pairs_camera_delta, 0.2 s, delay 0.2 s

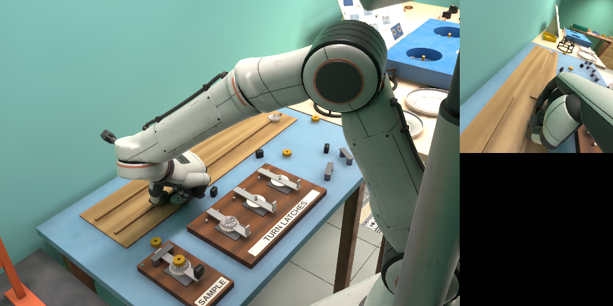R -142 102 1135, -20 65 73, 67 -45 59, 8, tips 25 46 154, 25 90 156, 9 62 105, -14 57 93, -30 55 84. Base. Camera 736, -4 -82 -57

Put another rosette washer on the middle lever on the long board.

position x=+0 y=+0 z=+0 grip=-7 thumb thumb_x=+0 thumb_y=+4 thumb_z=+0 index index_x=+0 index_y=-8 index_z=+0 middle middle_x=+0 middle_y=+0 middle_z=+1 ring ring_x=+0 ring_y=+0 ring_z=+1 little little_x=+0 little_y=+0 little_z=+1
